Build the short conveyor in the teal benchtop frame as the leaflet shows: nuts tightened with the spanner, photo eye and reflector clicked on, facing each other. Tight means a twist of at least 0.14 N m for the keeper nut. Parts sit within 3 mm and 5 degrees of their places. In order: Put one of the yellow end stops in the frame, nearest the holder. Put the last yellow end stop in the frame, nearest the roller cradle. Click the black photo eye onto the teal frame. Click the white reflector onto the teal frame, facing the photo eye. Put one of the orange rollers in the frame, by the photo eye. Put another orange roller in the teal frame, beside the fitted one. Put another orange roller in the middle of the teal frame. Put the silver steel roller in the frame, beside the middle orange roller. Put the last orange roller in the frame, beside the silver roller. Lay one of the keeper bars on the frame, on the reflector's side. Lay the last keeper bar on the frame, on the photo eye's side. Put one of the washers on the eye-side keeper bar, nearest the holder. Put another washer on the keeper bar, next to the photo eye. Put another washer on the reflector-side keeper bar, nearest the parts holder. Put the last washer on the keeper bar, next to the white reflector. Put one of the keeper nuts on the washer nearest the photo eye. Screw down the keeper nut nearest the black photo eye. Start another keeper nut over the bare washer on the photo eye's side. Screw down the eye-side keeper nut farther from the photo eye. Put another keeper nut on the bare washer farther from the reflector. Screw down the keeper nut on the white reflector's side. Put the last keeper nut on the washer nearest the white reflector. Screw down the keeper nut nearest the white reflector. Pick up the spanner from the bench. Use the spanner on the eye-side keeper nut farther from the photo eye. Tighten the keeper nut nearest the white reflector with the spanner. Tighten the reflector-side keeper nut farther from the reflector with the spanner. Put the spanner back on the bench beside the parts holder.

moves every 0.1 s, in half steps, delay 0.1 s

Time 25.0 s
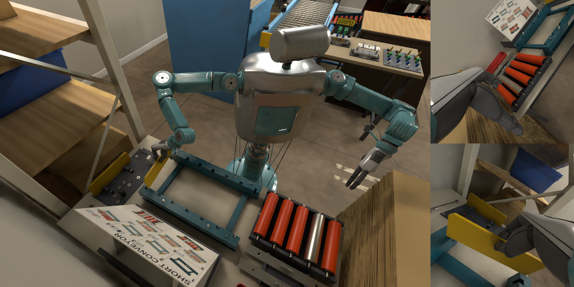C550 R435699394479597486411487544000t515538624i521552626m504554625e442635453 L640674358500600500570500572096t515512623i521394624m504394625e703649425

R500502497500516497500
R500502500500512497500
R500506500
R500508500500502500500
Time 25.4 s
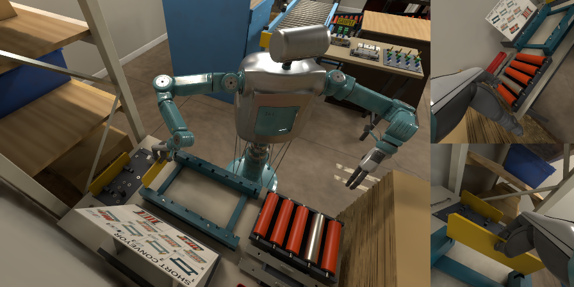C550 R434700393479597488416488554000t515538624i521552626m504554625e443639451 L640675358500600500570500572096t515512623i521394624m504394625e703649425

R501510502
R501510502
R500510500
R500510500
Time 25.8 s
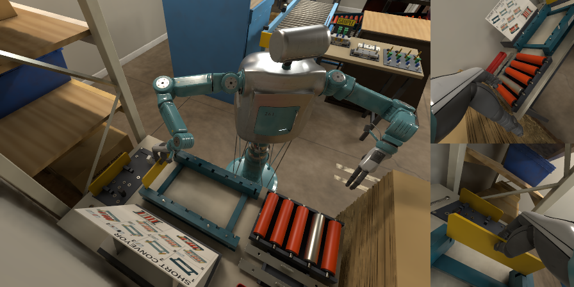C550 R434702393479597488417488554000t515538624i521552626m504554625e443640450 L640674358500600500570500572096t515512623i521394624m504394625e703649425

R501510502
R503512503
R503512503
R504514505
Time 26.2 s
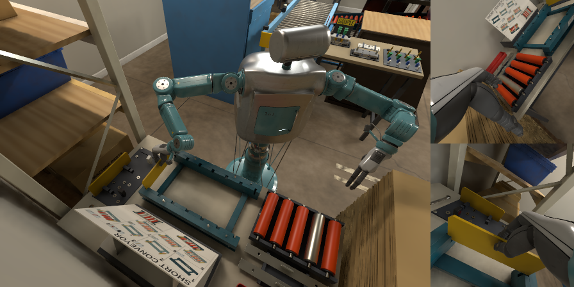C550 R434704393479597488417488554000t515538624i522552626m504554625e443641450 L640675358500600500570500572096t515512623i521394624m504394625e703649425

R501494504
hold
hold
hold
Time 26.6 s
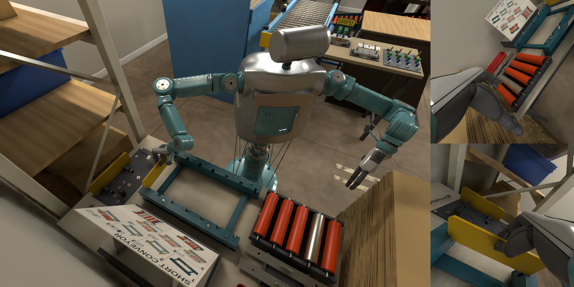C550 R434704393479597488417488554000t515538624i522552626m504554625e443641450 L640675358500600500570500572096t515512623i521394624m504394625e703649425

hold
R503500503
R504496505
R504488505
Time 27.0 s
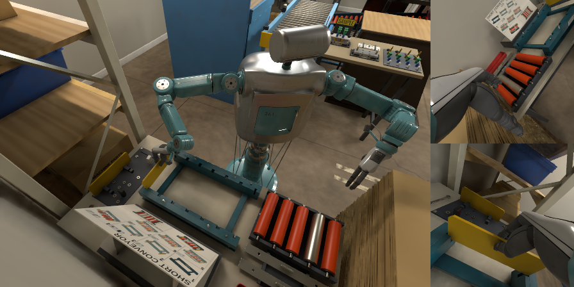C550 R434704393479597488417488554000t515538624i522552626m504554625e443641450 L640675358500600500570500572096t515512623i521394624m504394625e703649425

R504484505
hold
hold
hold
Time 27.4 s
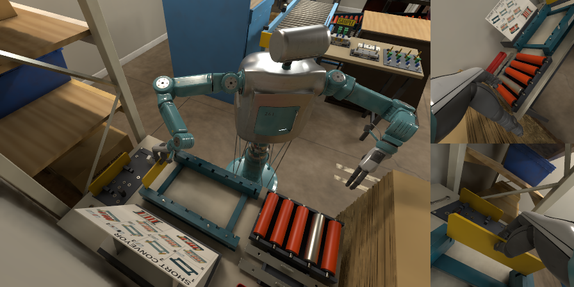C550 R435702394479597488417488554000t515538624i522552626m504554625e443640450 L640674358500600500570500572096t515512623i521394624m504394625e703649425

hold
Rt504537480i496469482m501487494
hold
hold
hold
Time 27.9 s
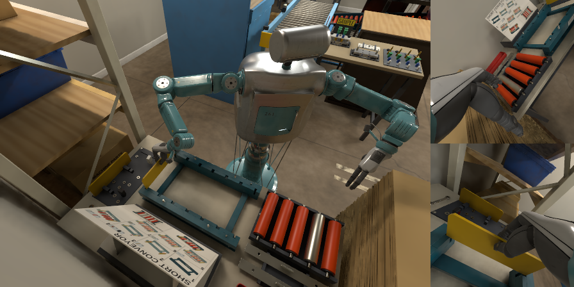C550 R435702394479597488417488554000t515538624i522552626m507554626e443640450 L640674358500600500570500572096t515512623i521394624m504394625e703649425

hold
R500500500
R500504500497502500500
R500508500
R501510502497500500500
R503512503t505537479i496470482m498487492
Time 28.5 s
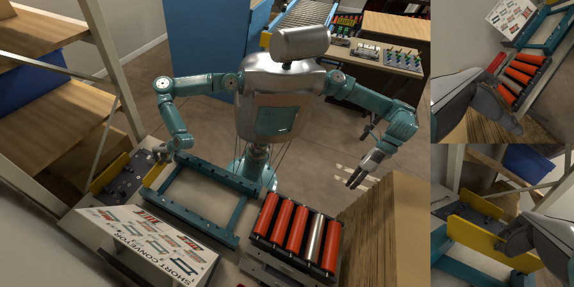C550 R434703393479597487417489555000t515538624i522552626m507553626e443640450 L640674358500600500570500572096t515512623i521394624m504394625e703649425

R500508503
R500508500
R500510500
R500510500t506538479m502488494
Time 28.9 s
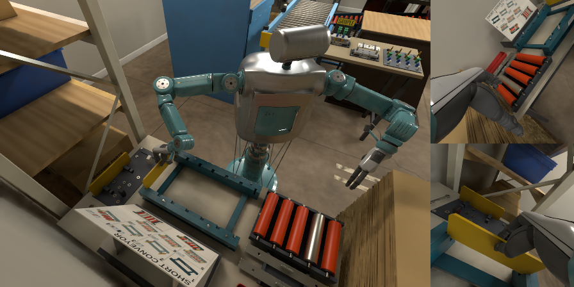C550 R434706394479597487417490555000t515538624i521551626m503553625e443640450 L640674358500600500570500572096t515512623i521394624m504394625e703649425

R500510500
R500510500
R500510500
R501508502
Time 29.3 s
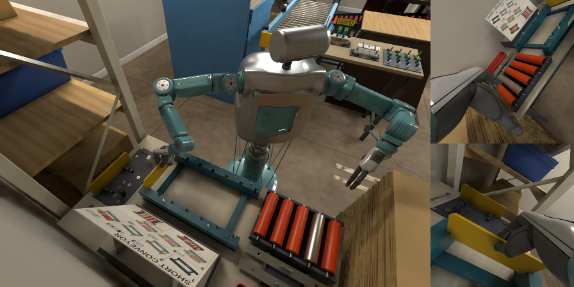C550 R434708394479597487417490555000t515538624i521551626m502553625e443642450 L640674358500600500570500572096t515512623i521394624m504394625e703649425

R503508500
hold
R500502500
hold
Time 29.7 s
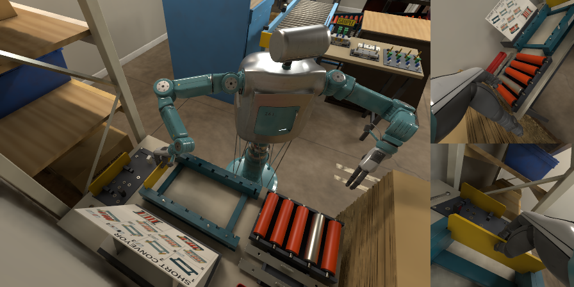C550 R434710394479597486417490555000t515538624i521551626m502553625e443642449 L640674358500600500570500572096t515512623i521394624m504394625e703649425

hold
Rt505531485i497475487m503489494
Rt502513496i499490496m501496498
Rt500499500i500501500m499500500
Rt500499500i500501500m499501500
Rt500499500i500501500m499502500
Rt500499500i500502500m500502500
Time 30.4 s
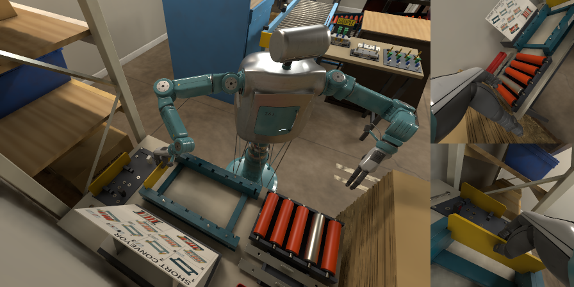C550 R434710394479597486417490555004t515535624i522553626m501555626e443642450 L640675358500600500570500572096t515512623i521394624m504394625e703649425

Rt500496499i500506499m500506499
Rt500490500i500515499m501510500
Ri500511499
Rt501496500m502505500
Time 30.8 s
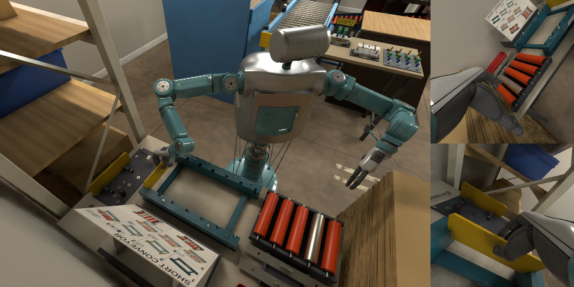C550 R434710394479597487417490555018t514529624i522563625m502563625e443642449 L640674358500600500570500572096t515512623i521394624m504394625e703649425

R500496500t501501500
R500476500
R497450500t500499500i500501500m501502500
R484430500
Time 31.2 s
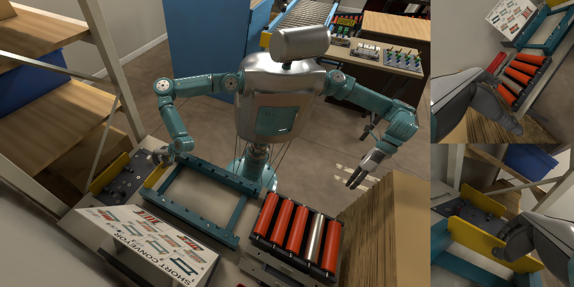C550 R434707394479597486417490555023t515528624i522566625m503565625e443642450 L640674358500600500570500572096t515512623i521394624m504394625e703649425

R469428500
R438456499499498498500
R411488498496496498500
R398508498495496497500
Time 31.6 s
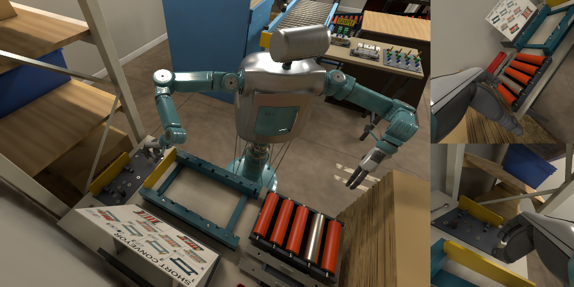C550 R425696393480597486417491554026t515526624i522567625m504567625e442634454 L640674358500600500570500572096t515512623i521394624m504394625e703649425

R396516499495496497500
R396518499496496498500
R395518497496496498500
R395518497496496498500
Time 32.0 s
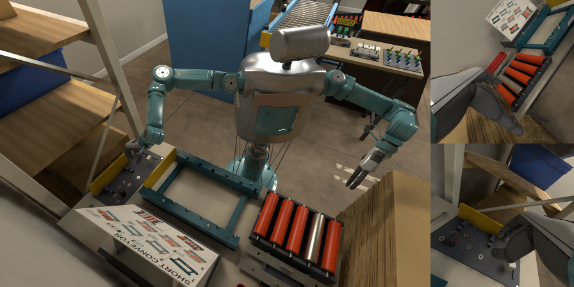C550 R403698393483597482415494552026t515526624i522567625m504567625e442630457 L640674358500600500570500572096t515512623i521394624m504394625e703649425

R398518498496494498500
R398518498496494498500
R401518498496496498500
R413520498496498498500
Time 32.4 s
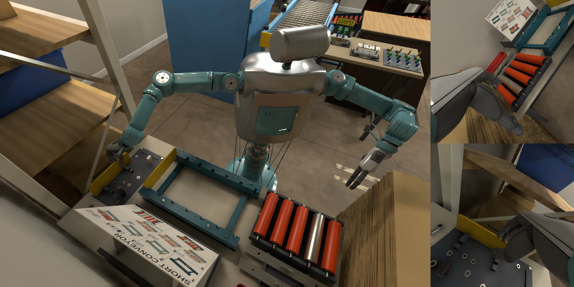C550 R382702392486597479413498549026t515526624i522567625m504567625e442635454 L640674358500600500570500572096t515512623i521394624m504394625e703649425

R431522497497498500500
R458526498498498501500
R482528499
R494520499
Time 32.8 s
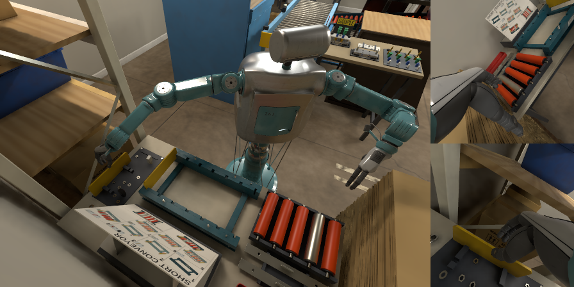C550 R369706392488597477412500548026t515526624i522567625m504567625e444645446 L640675358500600500570500572096t515512623i521394624m504394625e703649425

hold
hold
hold
hold
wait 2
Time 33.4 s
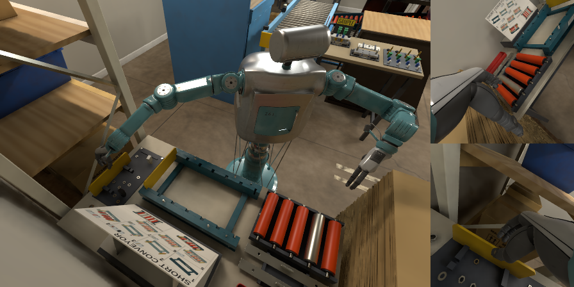C550 R369708392487597477412500548026t515526624i522567625m504567625e444646445 L640674358500600500570500572096t515512623i521394624m504394625e703649425

R500516500500498500500
R500530500
R500538497
R500536497t500502500i499499500m500497500
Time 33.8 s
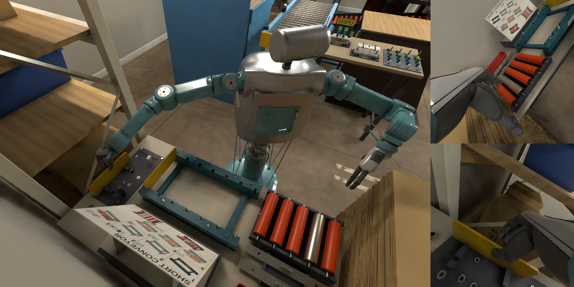C550 R369712392487597477412500547026t515526624i522567625m504567625e444648445 L640674358500600500570500572096t515512623i521394624m504394625e703649425

R500530500t500504500i499496500m500495500
R501524502m500495500
R500512500t500504500i500496500m500495500
R500504500t500503500i500496500m500495500
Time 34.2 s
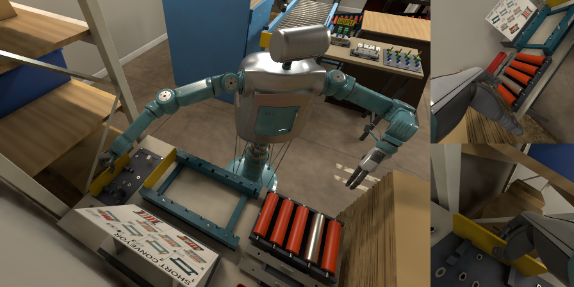C550 R369718392487597477412500547018t515530624i521563625m504563625e446651443 L640674358500600500570500572096t515512623i521394624m504394625e703649425

Rt500503500i500496500m500495500
Rt500503500i500496500m500495500
Rt500503500i500496500m500495500
Rt500503500i500496500m500495500
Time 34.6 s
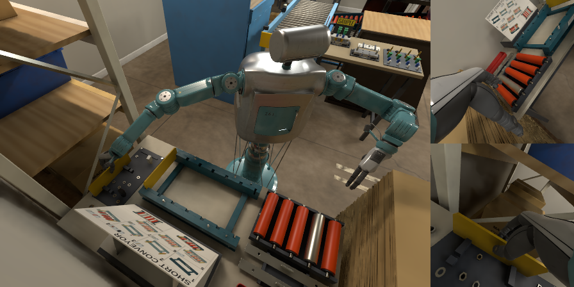C550 R369718392487597477412500547010t515533624i521559625m504557625e446652442 L640674358500600500570500572096t515512623i521394624m504394625e703649425

Rt500504500i500496500m500495499
Ri500496500m500498499
Rt500499500i500495500m500500499
Rt500501500m500499500
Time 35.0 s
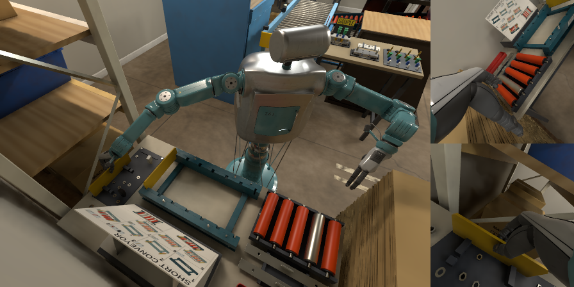C550 R369718392487597477412500547004t515535625i521554625m504554626e446652443 L640674358500600500570500572096t515512623i521394624m504394625e703649425

Rt501516494i500492496m500494497
Rt504532486i499483491m501489495
Rt506541477i498477486m501486492
Rt505538478
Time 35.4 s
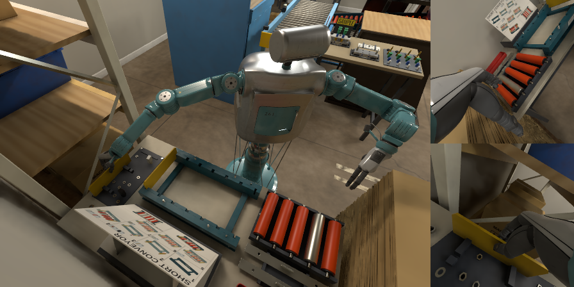C550 R369718392487597477412500547000t515537624i519552625m505553625e446652442 L640674358500600500570500572096t515512623i521394624m504394625e703649425

Rt506537479i500476486m500485492
hold
hold
hold
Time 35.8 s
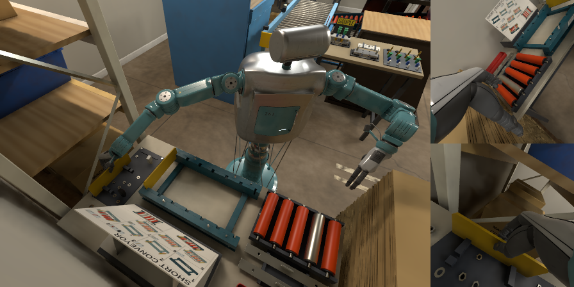C550 R369718392487597478412499548000t516538623i521552625m507553625e446652443 L640674358500600500570500572096t515512623i521394624m504394625e703649425

R500498497
hold
R500498497
hold
hold
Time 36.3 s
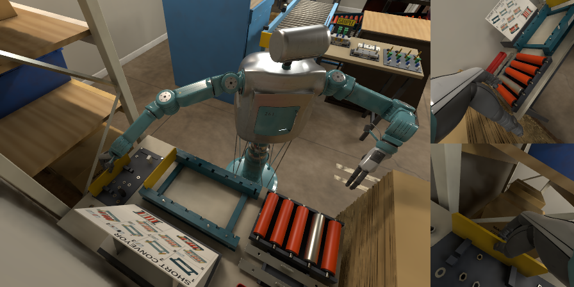C550 R369718392487597478412499548000t516538623i521552625m507553625e446652442 L640674358500600500570500572096t515512623i521394624m504394625e703649425

hold
R502472499
R502448499499498498500
R507432499499496498500
R520434496500492500500i498477487m499484491
